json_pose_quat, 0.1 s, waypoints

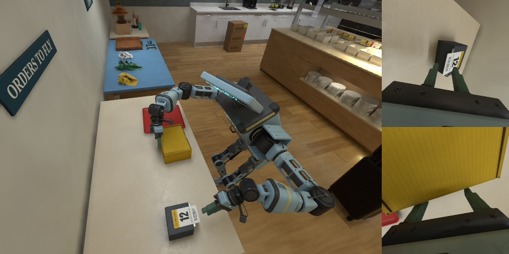R 645 -24 75, 7 24 -97, -3 97 24, 88. L 511 468 103, 78 -6 -62, 62 -5 78, 33. Base. Camera 712 734 893, -25 -69 -68, -95 30 5
{"right": {"position": [0.645, -0.024, 0.075], "rotation": [0.036, -0.013, 0.992, 0.123], "gripper": 0.088}, "left": {"position": [0.511, 0.468, 0.103], "rotation": [0.317, 0.662, 0.611, 0.297], "gripper": 0.033}, "base": [0.000, 0.000, 0.000]}

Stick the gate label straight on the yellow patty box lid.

{"right": {"position": [0.645, -0.023, 0.075], "rotation": [0.036, -0.012, 0.992, 0.124]}, "left": {"position": [0.517, 0.466, 0.099], "rotation": [0.317, 0.664, 0.611, 0.293], "gripper": 0.028}, "base": [0.000, -0.001, 0.001]}
